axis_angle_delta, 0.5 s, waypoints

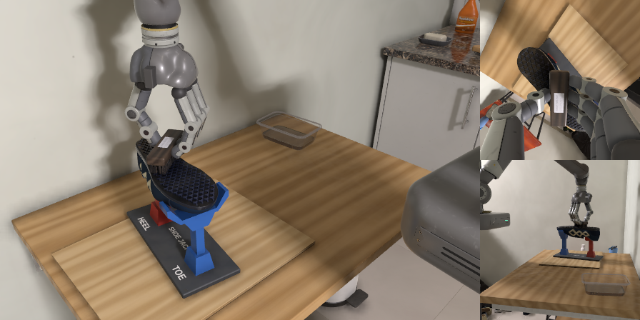R 552 297 238, 2 0 -100, -75 -66 -2, 28, tips 0 -28 176, 30 22 178, 0 23 178, -30 24 177. Base. Camera -90 613 588, 70 -52 -49, -60 -80 -1

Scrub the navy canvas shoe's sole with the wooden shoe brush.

position: 12.4 -1.4 0.3; rotation: -0.37 0.93 -0.03 0.8; gripper: 1.3; thumb: 0.0 2.3 -0.8; index: 0.0 -1.4 -0.5; middle: 0.0 -1.4 -0.4; ring: 0.0 -1.0 -0.3
base: 0.0 0.0 0.0
